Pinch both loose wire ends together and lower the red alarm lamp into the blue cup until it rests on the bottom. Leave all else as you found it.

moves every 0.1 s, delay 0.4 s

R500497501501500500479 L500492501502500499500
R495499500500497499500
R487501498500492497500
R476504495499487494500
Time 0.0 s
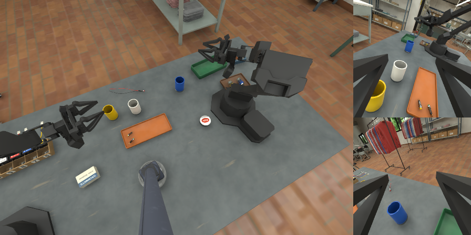C563 R524614387407514533535516592066 L432618321579510560560470426066

R468505494500482492500
R461506493500480490500
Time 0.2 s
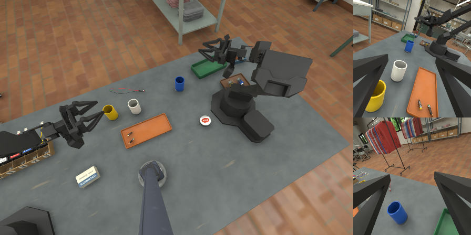C563 R524614387407514533535517592056 L432618321579510560560470426066

R456506494501480489500
R451507494502480487500
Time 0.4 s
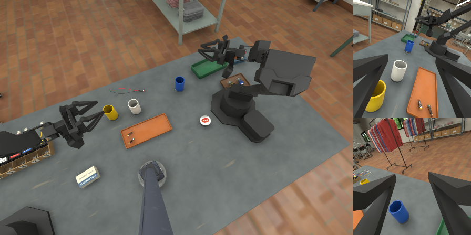C563 R522615386405516529531517593045 L432618321579510560560470426066

R446509494504481487500
R441511493505481486500
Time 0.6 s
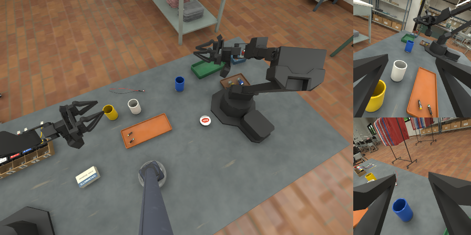C563 R517616384404521518522517596045 L432618321579510560560470426066

R437514491507482485500
R434514490507484485500
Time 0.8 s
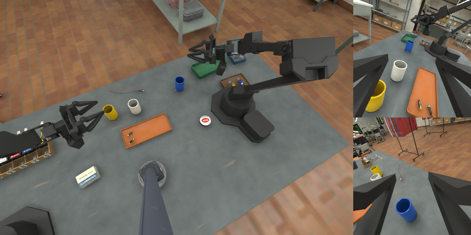C563 R510618382404527507511516598045 L432618321579510560560470426066

R431513489508486485500
R429512490508489486500
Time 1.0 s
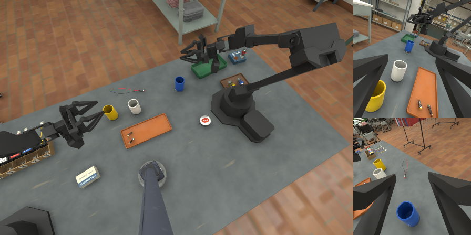C563 R502620381406535497502514599045 L432618321579510560560470426066

R427512490509491487500
R427513491509494488500
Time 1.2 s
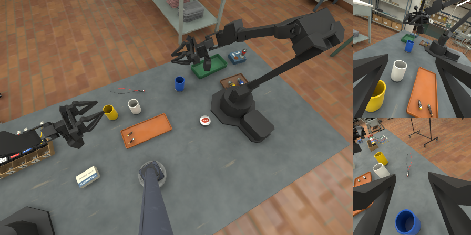C563 R492623379411543488493512599045 L432618321579510560560470426066

R428514491509496489500
R428514491509498491500
